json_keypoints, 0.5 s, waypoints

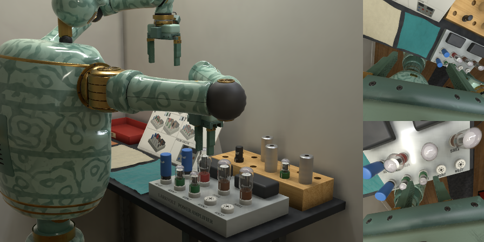R 353 -279 197, 1 0 -100, -7 -100 0, 42. L 442 34 414, 1 0 -100, 14 -99 0, 110. Base. Camera -570 -1339 624, 60 76 -24, 78 -62 0
{"right": {"points": [352.5, -279.7, 316.9, 355.4, -248.3, 196.9, 351.0, -310.6, 196.8]}, "left": {"points": [441.6, 34.8, 534.4, 451.6, -29.9, 414.7, 433.0, 98.8, 414.2]}, "base": [0.0, 0.0, 0.000]}

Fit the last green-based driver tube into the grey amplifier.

{"right": {"points": [542.9, -340.5, 314.4, 544.4, -308.6, 194.5, 542.6, -371.0, 194.2]}, "left": {"points": [442.3, 34.8, 534.1, 452.2, -29.9, 414.3, 433.6, 98.7, 413.8]}, "base": [-0.1, 0.0, 0.000]}
